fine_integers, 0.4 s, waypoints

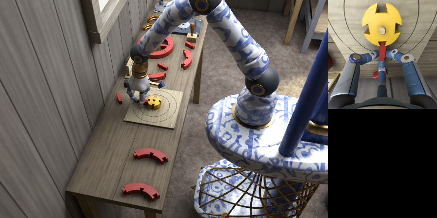R 522 -29 29, 9 2 -100, 50 87 6, 13, tips 0 -15 146, 12 8 147, -12 6 146. Base. Camera 173 880 1047, 17 -65 -74, -97 -24 -2
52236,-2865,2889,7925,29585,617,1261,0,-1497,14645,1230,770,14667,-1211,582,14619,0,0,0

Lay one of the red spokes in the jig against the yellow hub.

52346,-2901,3511,8052,29542,611,1744,0,-1797,14679,1393,849,14682,-1477,714,14649,2,7,3
